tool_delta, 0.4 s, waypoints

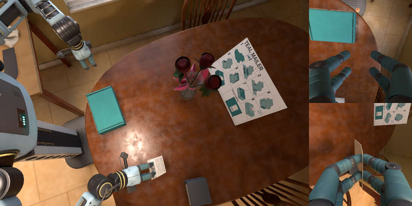R -7 769 -72, 73 66 18, 64 -75 16, 0, tips 18 -3 129, 19 8 130, -19 8 130, -19 -3 129. L -298 738 406, 0 100 0, -44 0 90, 36, tips 19 26 131, 19 -26 131, -19 -27 131, -19 26 132. Base. Camera 1825, 1 96 27, 100 -1 0

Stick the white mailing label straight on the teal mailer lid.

R618427513499502500500t500509495i500480489m500481489r500511494 L505489541499500433501t500500500i500500500m500500500r500500500 B500500500
